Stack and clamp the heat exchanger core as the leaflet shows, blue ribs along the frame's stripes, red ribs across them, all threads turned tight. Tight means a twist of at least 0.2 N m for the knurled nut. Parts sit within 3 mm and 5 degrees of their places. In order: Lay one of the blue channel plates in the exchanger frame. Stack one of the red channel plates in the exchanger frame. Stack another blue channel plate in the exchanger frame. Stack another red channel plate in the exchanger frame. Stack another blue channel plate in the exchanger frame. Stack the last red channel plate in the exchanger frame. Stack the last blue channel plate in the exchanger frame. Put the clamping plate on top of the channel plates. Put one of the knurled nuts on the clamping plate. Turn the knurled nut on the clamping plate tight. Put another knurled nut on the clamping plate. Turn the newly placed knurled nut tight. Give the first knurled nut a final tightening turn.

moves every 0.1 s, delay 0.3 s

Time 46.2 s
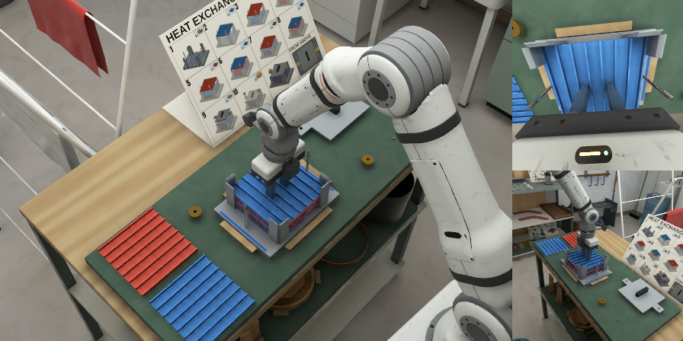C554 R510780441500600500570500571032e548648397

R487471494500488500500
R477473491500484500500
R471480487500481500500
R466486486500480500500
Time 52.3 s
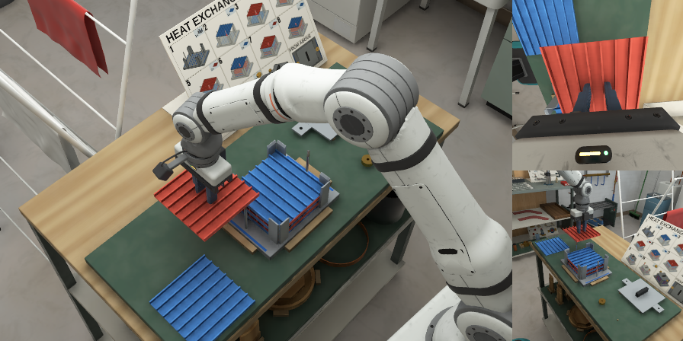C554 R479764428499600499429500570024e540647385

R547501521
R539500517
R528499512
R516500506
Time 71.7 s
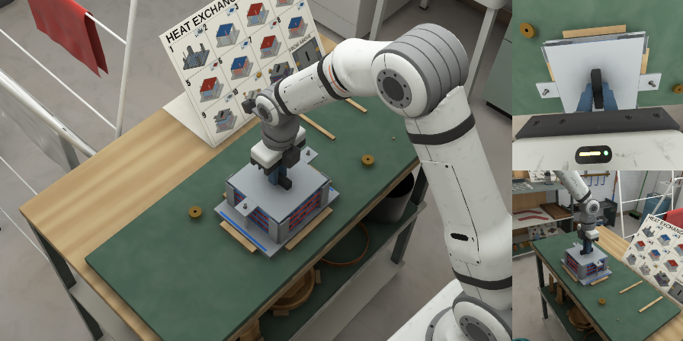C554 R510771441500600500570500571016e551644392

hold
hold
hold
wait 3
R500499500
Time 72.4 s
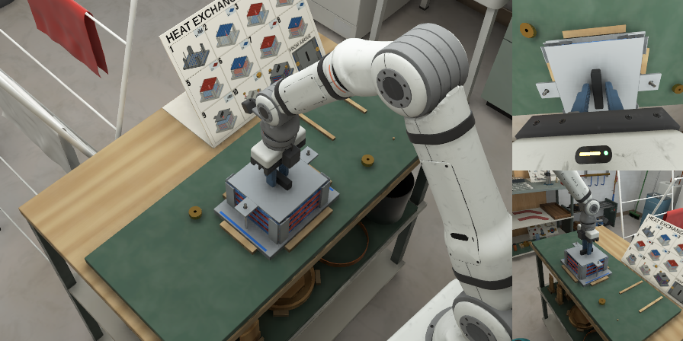C554 R510771441500600500570500571032e551644393

R500493500
R502486500
R508479504500497500500
R516477508500494500500
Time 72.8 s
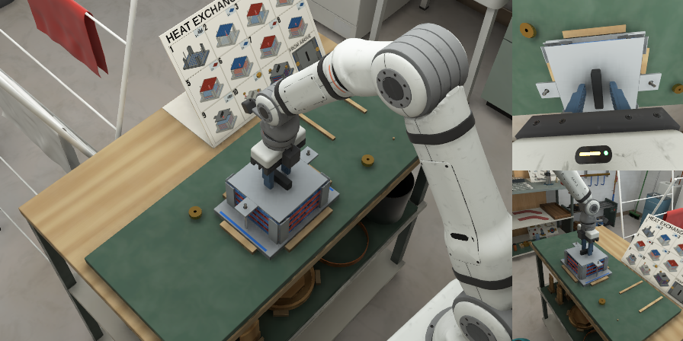C554 R510771441500600500570500571042e551644393

R525483514500489500500
R533493518500484500500
R537499520500481500500
R538500521500480499500
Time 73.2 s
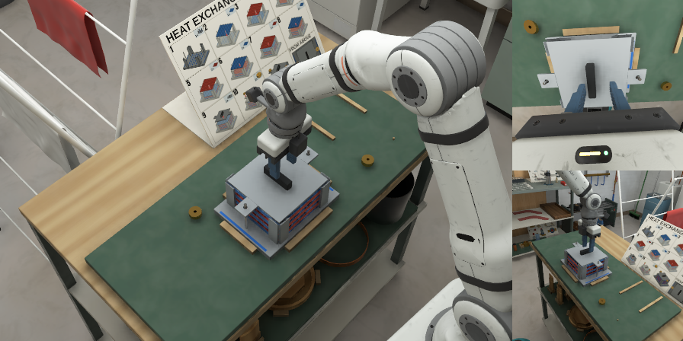C554 R514763443500600500566500575042e555641390

R538499520501480499500
R537500520501480499500
R537501520500481500500
R537502521500480500500
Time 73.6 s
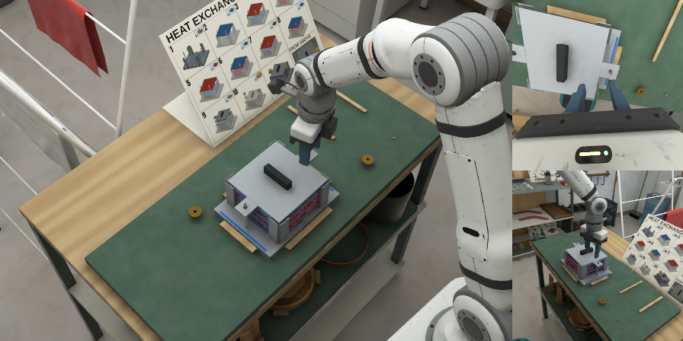C554 R528762451500600499544500590042e562639392

R537504521500480499500
R537508520501480499500
R535513519501480499500
R533518518500480500500
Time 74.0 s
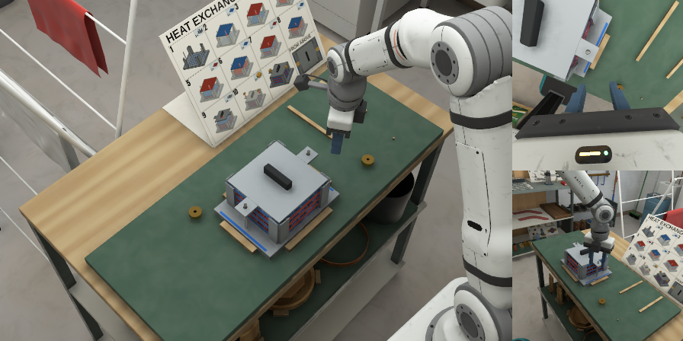C554 R543762459499600500518501598042e569639396

R528524516500480500500
R524531513500480499500
R517536509501480499500
R511537506501481500500
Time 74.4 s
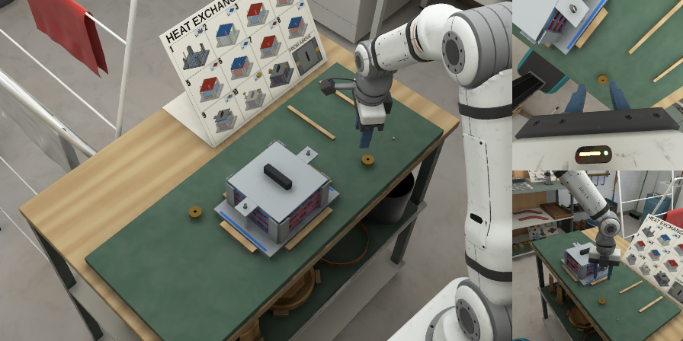C554 R557768466500600499490500600042e574642402

R505531503500485500500
R502521501500490500500
R500510500501495500500
R500503500501498500500
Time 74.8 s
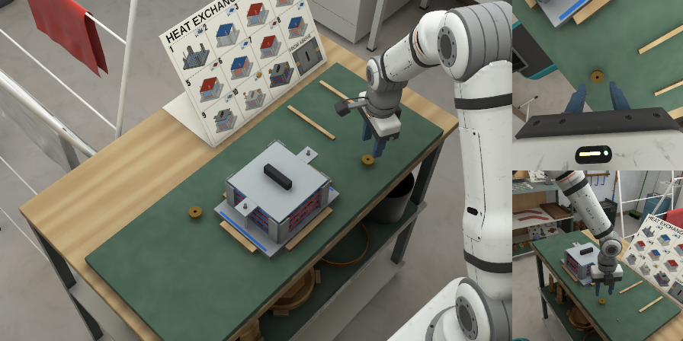C554 R563782469500600500464500593042e576649412

R500500500
hold
hold
R499503499
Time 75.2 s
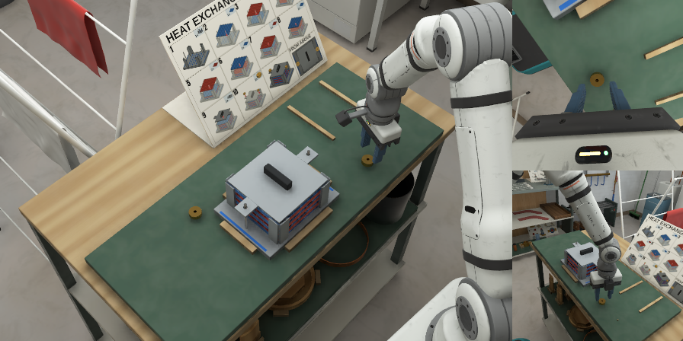C554 R563786470500600500458500591042e576652415

R498508499
R498514499
R498516499
R499515499
R499511499
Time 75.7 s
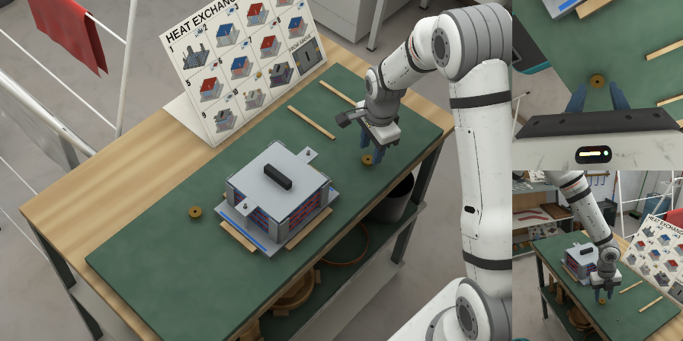C554 R563788469500600500458500591042e575653416

R500507500
hold
hold
hold
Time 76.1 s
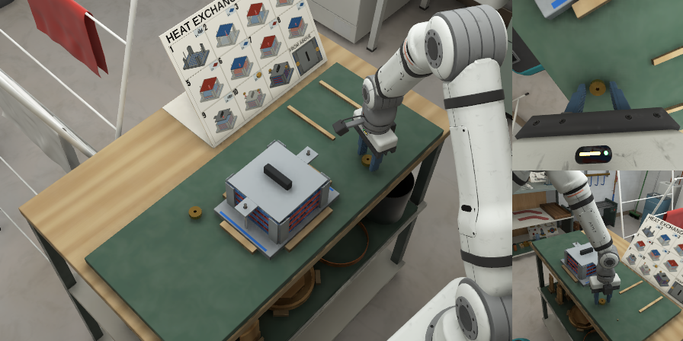C554 R562794469500600500458500591042e574657419

hold
R500499500500500500472
hold
hold
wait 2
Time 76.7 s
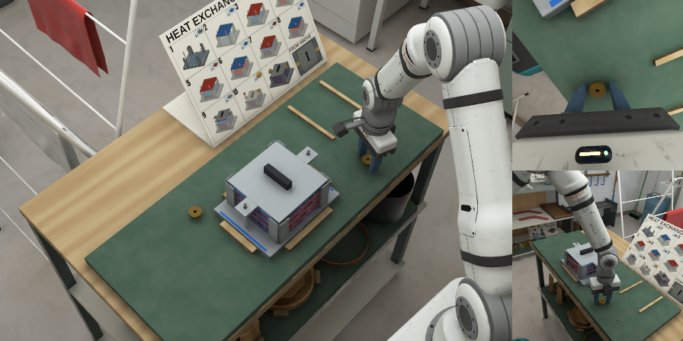C554 R562794469500600500458500591042e574657420

hold
R500499500
R500493500500499500500
R500483500500497500500
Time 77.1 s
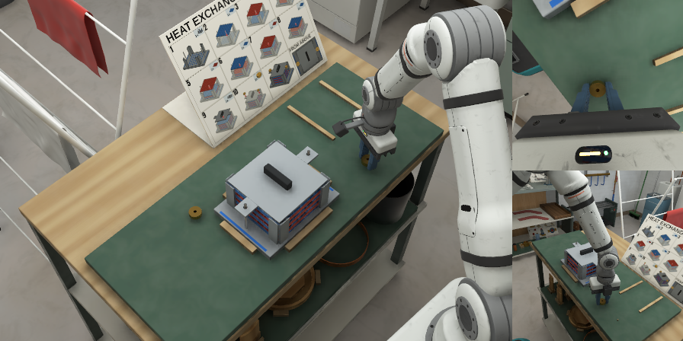C554 R562794469500600500458500591027e574657420

R498468499500491500500
R496457498500485500500
R490451496500481500500
R484451494499479500500
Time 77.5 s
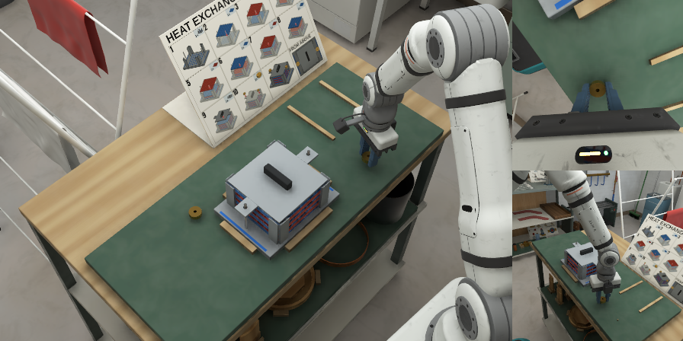C554 R562788469500600500453500588027e575653416

R474457491499479499500
R465466489500479500500
R456481486500479500500
R452492485500479500500
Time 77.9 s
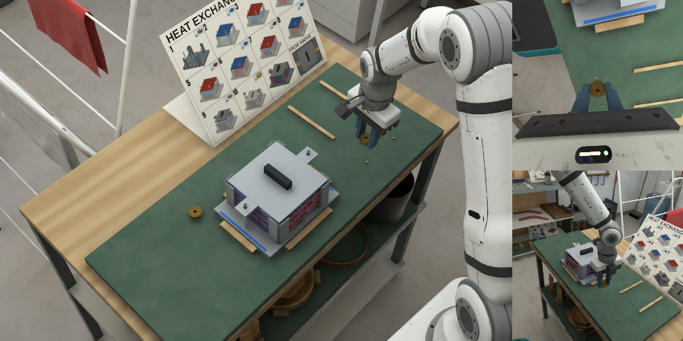C554 R558771468500600500433500574027e575645407

R451499484500480500500
R453501485500480500500
R464501488500484501500
R476501492500488501500
